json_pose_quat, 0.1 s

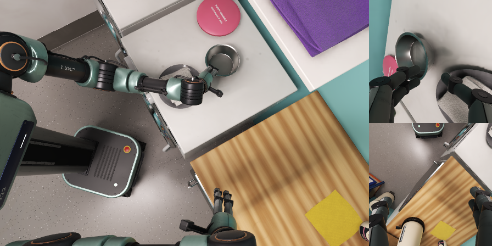R 649 3 411, 0 0 -100, 0 100 0, 126, tips 0 -75 146, 12 74 147, -12 74 147. L 544 471 104, 17 56 -81, -23 -78 -59, 34, tips 0 27 145, 12 -25 147, -12 -25 147. Camera 545 112 1023, -5 17 -98, 96 27 0
{"right": {"position": [0.649, 0.003, 0.411], "rotation": [0.001, 0.000, -1.000, 0.001], "gripper": 0.126, "thumb": [0.000, -0.075, 0.146], "index": [0.012, 0.074, 0.147], "middle": [-0.012, 0.074, 0.147]}, "left": {"position": [0.544, 0.471, 0.104], "rotation": [0.305, -0.941, 0.138, -0.044], "gripper": 0.034, "thumb": [0.000, 0.027, 0.145], "index": [0.012, -0.025, 0.147], "middle": [-0.012, -0.025, 0.147]}}

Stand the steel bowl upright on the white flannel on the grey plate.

{"right": {"position": [0.649, 0.004, 0.411]}, "left": {"position": [0.550, 0.492, 0.083], "rotation": [0.308, -0.940, 0.143, -0.044], "gripper": 0.024, "thumb": [0.000, 0.022, 0.145], "index": [0.012, -0.019, 0.147], "middle": [-0.012, -0.019, 0.147]}}
